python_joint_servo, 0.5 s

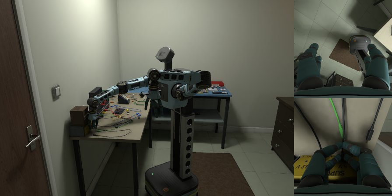R joints 83 15 -99 36 91 -76 -33, 641 -212 837, 5 -4 -100, 58 81 -1, 0, tips 19 -5 128, 19 4 129, -19 8 130, -19 -11 131. L joints -6 122 22 102 124 -96 111, 405 371 1137, 1 0 -100, -1 -100 0, 112, tips 19 66 131, 19 -66 131, -19 -66 131, -19 66 131. Torso joints 669. Base. Camera 978 1368 1600, -45 -84 -31, -88 47 -1
right.servo_j([1.445, 0.261, -1.727, 0.626, 1.590, -1.329, -0.571])
right.gripper.move(0.000)
right.move_thumb(0.019, -0.005, 0.128)
right.move_index(0.019, 0.004, 0.129)
right.move_middle(-0.019, 0.008, 0.130)
right.move_ring(-0.019, -0.011, 0.131)
left.servo_j([-0.105, 2.121, 0.388, 1.775, 2.162, -1.676, 1.941])
left.gripper.move(0.112)
left.move_thumb(0.019, 0.066, 0.131)
left.move_index(0.019, -0.066, 0.131)
left.move_middle(-0.019, -0.066, 0.131)
left.move_ring(-0.019, 0.066, 0.131)
torso.move(0.669)
base.move(0.000, 0.000, 0.000)

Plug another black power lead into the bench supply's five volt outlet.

right.servo_j([1.445, 0.284, -1.727, 0.668, 1.574, -1.316, -0.548])
right.move_thumb(0.019, 0.021, 0.109)
right.move_index(0.019, -0.034, 0.093)
right.move_middle(-0.019, -0.034, 0.092)
right.move_ring(-0.019, 0.033, 0.091)
left.servo_j([-0.115, 2.127, 0.391, 1.770, 2.165, -1.672, 1.938])
base.move(0.001, 0.000, 0.000)
